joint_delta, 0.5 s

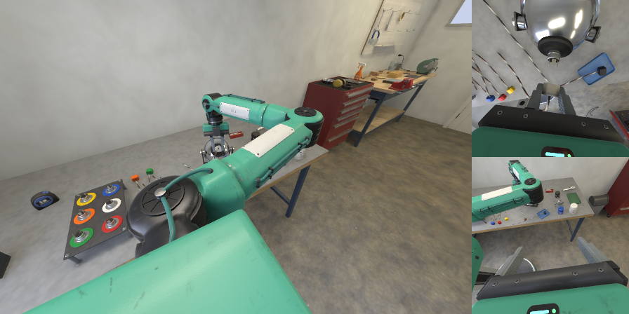R joints 84 24 -39 103 -78 88 -14, 524 -8 500, 5 77 -63, 99 3 11, 110. L joints 94 11 90 104 -100 -97 134, 312 653 188, -5 -19 -98, 94 -34 2, 31. Torso joints 668. Camera 97 76 621, 37 69 -62, 88 -48 0

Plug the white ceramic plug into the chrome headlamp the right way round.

L484522511457513505541490
